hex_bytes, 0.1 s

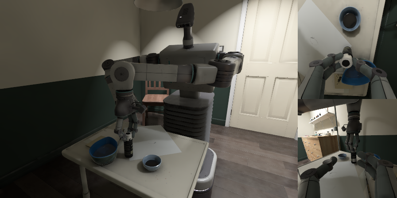R -77 257 688, 17 0 -98, -98 0 -17, 49, tips 0 -34 146, 12 32 146, -12 32 146. L -82 285 508, 2 100 1, -51 2 -86, 17, tips 0 17 144, 12 -17 146, -12 -17 146. Camera 380, 0 27 96, 100 1 0

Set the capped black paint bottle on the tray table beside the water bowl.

8008008008008008009B68008008008008008008008008008007FF81C800800800FC5800800800800800800800800800
